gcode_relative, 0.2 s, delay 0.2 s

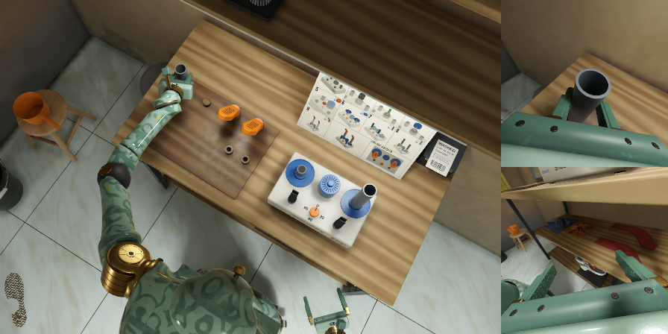R 287 -258 702, 68 63 -37, 70 -71 5, 110. L 682 545 925, 79 32 -53, 38 -93 0, 40. Base. Camera 144 -47 2266, 26 15 -95, 51 -86 0

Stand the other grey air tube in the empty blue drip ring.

T2 G91 G1 X4.1 Y-17.7 Z25.9 A0.0 B0.1 C-1.5 S30.3
